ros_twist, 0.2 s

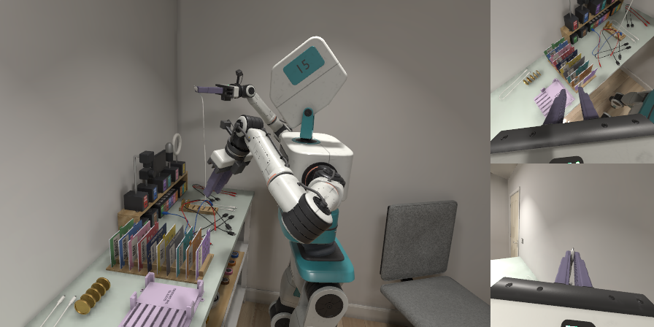R 482 -337 635, 83 56 4, 56 -83 1, 10. L 386 192 379, 38 -37 -85, -70 -71 0, 30. Base. Camera 338 1177 767, -5 -96 -29, -100 3 5

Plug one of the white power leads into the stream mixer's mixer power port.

right_twist: {linear: {x: 0.000, y: 0.000, z: 0.000}, angular: {x: 0.00, y: 0.00, z: 0.00}}
right_gripper: {position: 0.000}
left_twist: {linear: {x: 0.000, y: 0.000, z: 0.000}, angular: {x: 0.00, y: 0.00, z: 0.00}}
left_gripper: {position: 0.030}
cmd_vel: {linear: {x: 0.000, y: 0.000}, angular: {z: -0.12}}
